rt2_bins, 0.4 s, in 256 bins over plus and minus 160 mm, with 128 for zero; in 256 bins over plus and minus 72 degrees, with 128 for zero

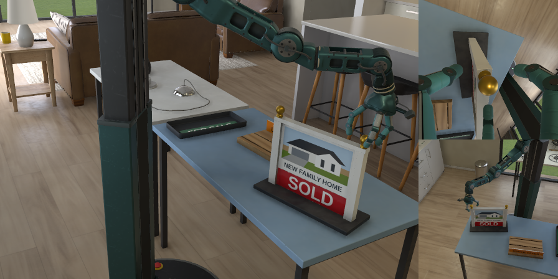R 651 0 315, -25 -13 -96, -85 -44 28, 89, tips 0 -53 152, 46 26 152, -45 26 152. Base. Camera 399 -1375 890, -15 90 -41, 98 18 3

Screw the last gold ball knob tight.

0 125 128 159 128 128 128 101 128 128 128 128 128 128 128 128 128 128 128 128
